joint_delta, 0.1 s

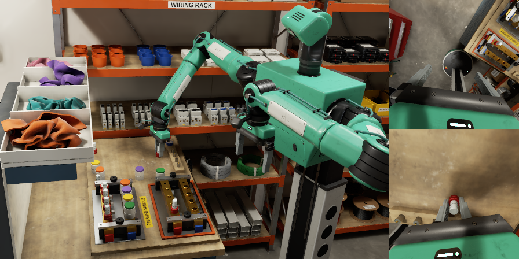R joints 57 101 -101 114 -103 48 18, 289 -586 40, 1 1 -100, -3 -100 -1, 25. L joints 106 43 -83 129 110 -97 88, 400 140 395, 0 0 -100, 0 -100 0, 110. Torso joints 771. Base. Camera 1224 999 1039, -52 -74 -43, -83 55 6

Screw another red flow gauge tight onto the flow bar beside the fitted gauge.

R505516517515510520493475 L500501500501500500500500 B500500500
